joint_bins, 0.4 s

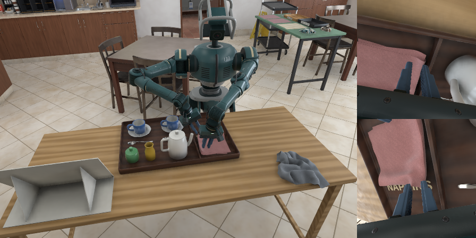R joints 94 53 -106 112 -79 53 -132, 437 -131 65, 7 46 -89, 11 -89 -45, 18. L joints 89 -21 -115 16 -54 82 41, 564 -100 63, -10 -19 -98, 12 -98 18, 18. Torso joints 350. Base. Camera 1503 -220 863, -83 -1 -56, 1 100 -4

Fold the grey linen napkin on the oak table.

147 124 125 139 122 145 149 49 144 162 145 192 118 116 154 48 129 128 128 128
